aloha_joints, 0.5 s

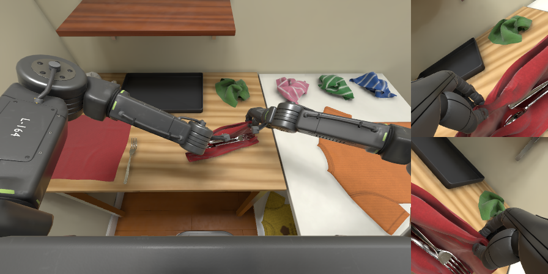R joints 64 55 -90 110 34 -47 61, 520 -171 958, 3 8 -100, 96 26 5, 0, tips 14 43 100, 16 53 105, 3 49 104, -11 46 102, -24 48 91. L joints 87 17 -121 112 35 -75 128, 464 8 958, 4 -12 -99, -98 -19 -2, 0, tips 14 -39 101, 17 -50 106, 3 -44 103, -10 -42 102, -23 -43 92. Torso joints 843. Base. Head 0 57. Camera 124 -1 1500, 54 0 -84, 0 -100 0
[1.526, 0.301, -2.112, 1.956, 0.608, -1.309, 2.236, 0.00, 0.014, -0.039, 0.101, 0.017, -0.050, 0.106, 0.003, -0.044, 0.103, -0.010, -0.042, 0.102, -0.023, -0.043, 0.092, 1.109, 0.955, -1.570, 1.917, 0.600, -0.813, 1.071, 0.00, 0.014, 0.043, 0.100, 0.016, 0.053, 0.105, 0.003, 0.049, 0.104, -0.011, 0.046, 0.102, -0.024, 0.048, 0.091, 0.843, 0.000, 0.000, 0.000, -0.001, 0.999]

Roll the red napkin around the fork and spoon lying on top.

[1.469, 0.283, -2.170, 2.030, 0.441, -1.341, 2.327, 0.00, 0.017, -0.064, 0.085, 0.016, -0.027, 0.095, 0.003, -0.038, 0.100, -0.010, -0.042, 0.102, -0.023, -0.044, 0.092, 0.937, 1.048, -1.532, 2.025, 0.270, -0.751, 1.252, 0.00, 0.017, 0.063, 0.087, 0.017, 0.032, 0.097, 0.004, 0.043, 0.101, -0.011, 0.046, 0.102, -0.024, 0.048, 0.091, 0.846, 0.000, 0.000, 0.000, -0.001, 0.998]
